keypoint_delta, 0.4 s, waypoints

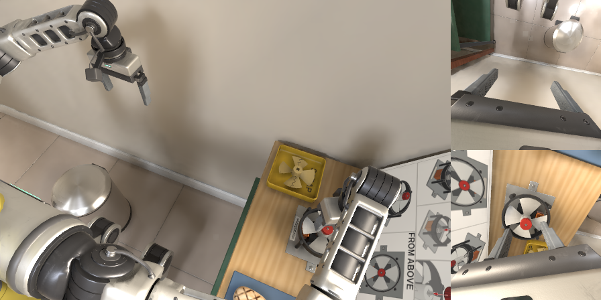R 269 633 200, 0 100 0, -100 0 -9, 60. L -245 524 512, 0 100 0, -91 0 41, 110. Base. Camera 749, 2 84 54, 100 -2 0

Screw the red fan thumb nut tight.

R500444501499501499499500499 L500500500 B500500500
